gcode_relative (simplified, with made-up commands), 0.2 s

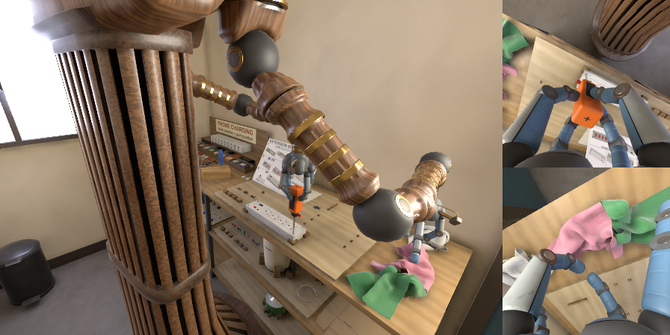R 501 -649 129, -1 0 -100, -15 99 0, 13, tips 0 -16 163, 146 0 158, 0 16 163, -146 0 158. L 344 -259 236, -1 -1 -100, -87 50 0, 34, tips 0 24 179, 23 -6 176, -9 -29 179, -30 5 178. Camera -393 -626 677, 72 58 -37, 63 -78 0

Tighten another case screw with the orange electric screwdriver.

T1 G91 G1 X-0.1 Y-0.1 Z0.0
T2 G91 G1 X0.4 Y-0.5 Z3.1 A0.0 B-0.3 C3.5 S18.9
T2 M100 (index) 0.3 1.6 0.1
T2 M100 (middle) 1.7 0.0 0.1
T2 M100 (ring) 0.1 -1.5 0.0
